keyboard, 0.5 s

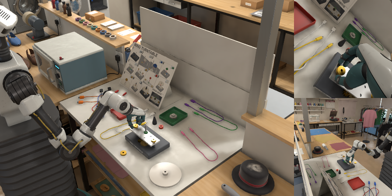R -106 1005 1282, -1 100 0, 70 0 71, 29, tips 15 25 124, 24 69 125, 6 69 125, -10 41 62, -21 39 57. Camera 1955, -2 55 83, 100 5 0

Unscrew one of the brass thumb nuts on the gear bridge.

> d1 e53 x11 thumb 0 6 0 index -1 -6 0 middle 0 -5 0 ring 0 0 4 little 0 0 2
